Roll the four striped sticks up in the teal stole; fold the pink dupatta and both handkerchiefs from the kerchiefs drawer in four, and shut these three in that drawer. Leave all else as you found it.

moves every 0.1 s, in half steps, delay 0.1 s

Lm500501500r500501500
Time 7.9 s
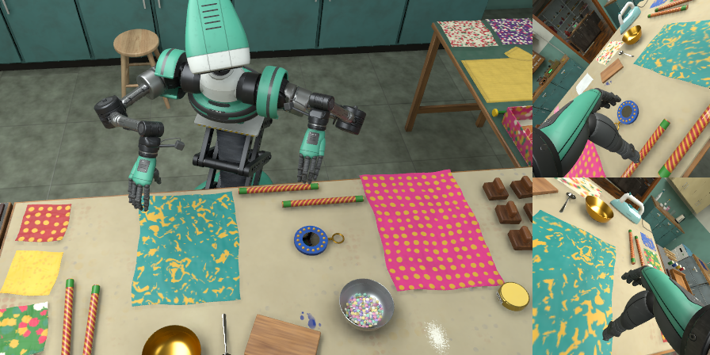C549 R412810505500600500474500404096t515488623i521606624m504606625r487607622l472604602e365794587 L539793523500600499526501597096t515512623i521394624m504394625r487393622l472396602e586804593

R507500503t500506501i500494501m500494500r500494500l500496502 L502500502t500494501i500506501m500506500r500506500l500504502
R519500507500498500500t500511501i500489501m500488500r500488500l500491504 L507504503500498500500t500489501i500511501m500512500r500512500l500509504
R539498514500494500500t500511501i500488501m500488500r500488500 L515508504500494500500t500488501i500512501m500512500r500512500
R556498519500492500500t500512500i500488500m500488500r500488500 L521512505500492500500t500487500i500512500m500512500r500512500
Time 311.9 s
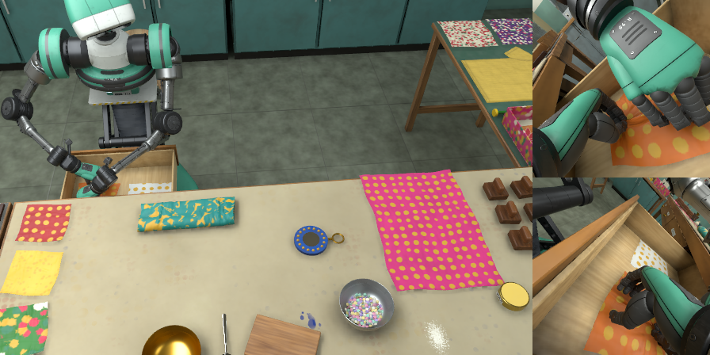C549 R334885579500600500599500511041t515518625i521575626m504575626r487575622l472577609e252831631 L335884550499600500600501506000t514458622i516445625m504449624r487451621l472449610e407832615

Lt504476488
Li497518492m500506497r500501500l500501500
Lt501475488
Rt500503500i500498501m500497500r500497500l501496500
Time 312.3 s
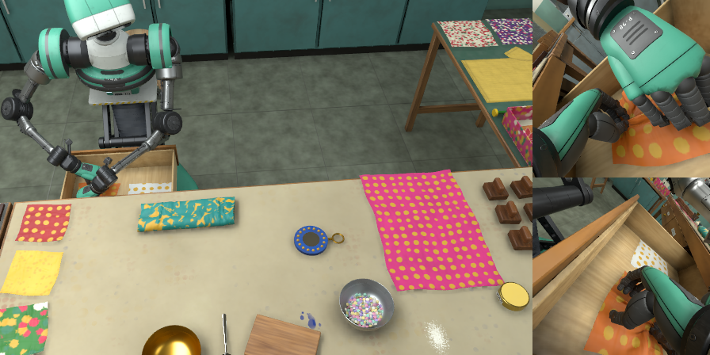C549 R334885579500600500599500511041t515518625i521574625m504575625r487575622l472577609e252831631 L335884549499600500600501506000t517458622i522446626m505451624r487452621l472450610e407832615

Rt500505500i500496501m500495500r500494500l501494500
Ri500495500m500495500l500494500 Li502519492
Rt500505500i500493500m500495500r500494500l500495500
Rt500505500i500494500m500495500r500494500l500495500
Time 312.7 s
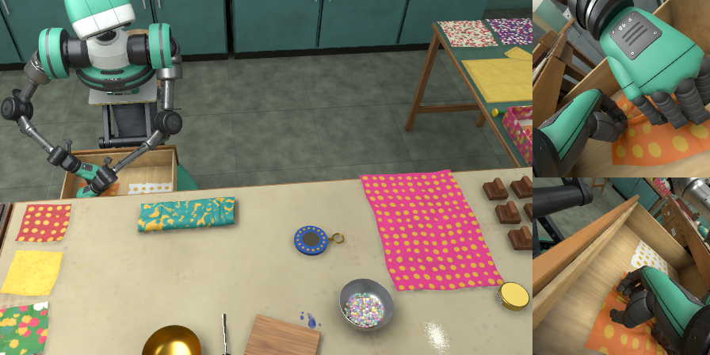C549 R334885579500600500599500511035t515521625i521571626m504570625r487570622l473571609e252831631 L335884550499600500600501506000t516457622i518445626m504451624r487453621l472450610e407832615

Rt500505500i500494500m500495500r500494500l500495500 Li500520492
Rt500506500i500493500m500495500r500494500l500496500
Rt500506500i500494500m500495500r500494500l500495500
R500506500t500507500i500493500m500495500r500494500l500496500 Lt503474487m500506497
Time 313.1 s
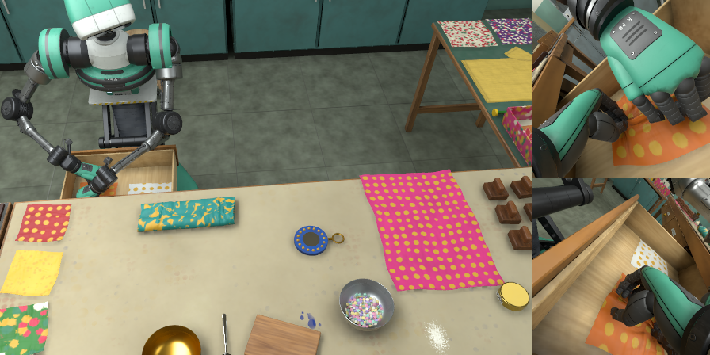C549 R334885578500600500599500511024t515525625i521563626m504564625r487563622l472565609e252831631 L335884550499600500600501506000t516458623i519446626m504451624r487453621l472450610e407832615

Rt500507500i500493500m500495500r500494500l500496500
Rt500507500i500493500m500494500r500494500l500496500
Rt500508499i500493499m500494500r500494500l500496500 Li501520491
Rt500508499i500492498m500494499r500494500l500496500
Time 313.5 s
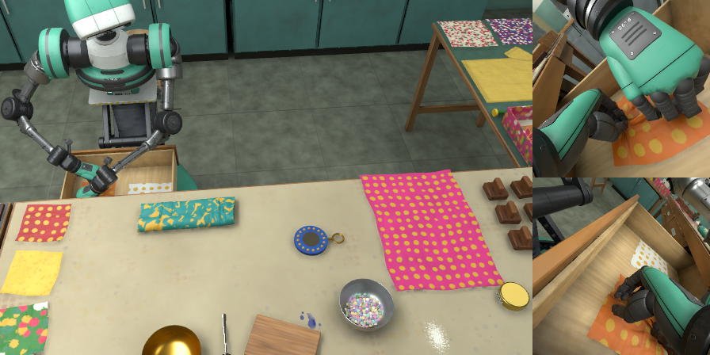C549 R334885578500600500599500511011t515531625i521555626m504558626r487555622l472560609e252831631 L335884550499600500600501506000t515458623i518446626m503452624r487453621l472450610e407832615

Rt500508499m500494499r500494499l500495500
Rm500495500l500495500
Rt500502499m500496500l501495500 Lm501504498
Rt500504499i499500500m500500499l501495500
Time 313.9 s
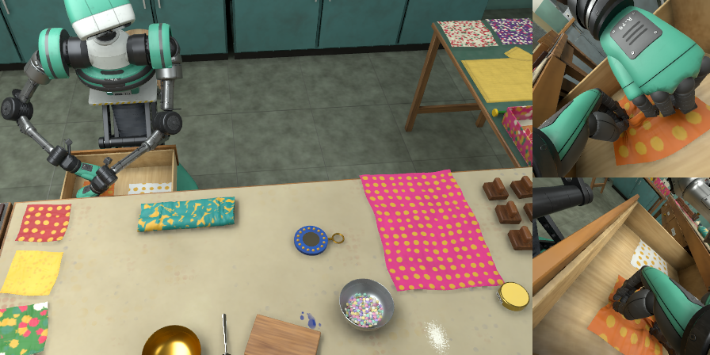C549 R334885578500600500599500511000t515536625i521549625m504551625r487548621l472554609e252831631 L335884549499600500600501506000t518457623i523446626m504454623r487453621l472450610e407831615

Rt502516495i499494498m500498498
Rt503527490i499488495m500495497
Rt504533484i498483492m501492496
Rm501492496
